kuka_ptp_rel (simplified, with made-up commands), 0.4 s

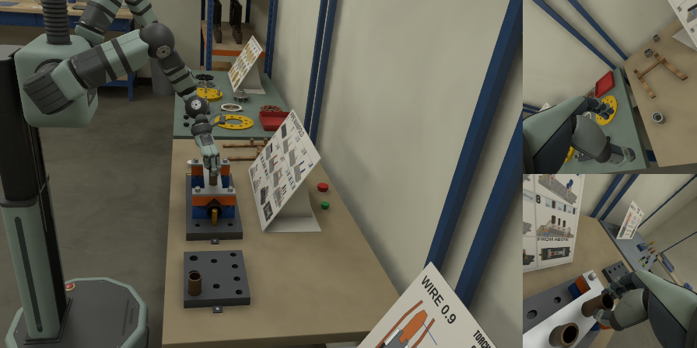R joints 120 -8 37 97 69 -14 76, 495 -146 168, 7 1 -100, 26 -96 1, 20, tips 13 22 104, 20 56 106, 5 54 105, -9 36 47. L joints 158 14 -38 129 -13 12 -14, 409 429 252, 0 0 -100, -91 -41 0, 62, tips 13 -2 105, 20 -77 106, 6 -77 105, -8 -34 55. Torso joints 820. Base. Camera 398 -1370 808, 18 87 -46, 98 -16 8

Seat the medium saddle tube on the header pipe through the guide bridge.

R: PTP_REL {A1 -1.61, A2 -0.37, A3 -0.75, A4 -1.63, A5 -0.51, A6 -0.34, A7 -0.89}
R: GRIP(5.3)
L: GRIP(62.1)
